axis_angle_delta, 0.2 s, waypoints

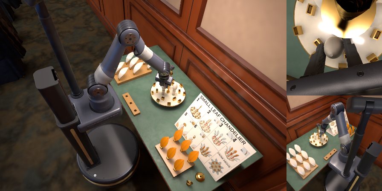R 503 -60 129, 23 17 -96, 58 -81 -1, 34. Base. Camera -55 -752 1096, 31 55 -78, 88 -48 1

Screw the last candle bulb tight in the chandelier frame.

position: -0.1 0.1 0.0; rotation: 0.00 0.00 -1.00 20.0; gripper: 2.0
base: 0.0 0.0 0.0
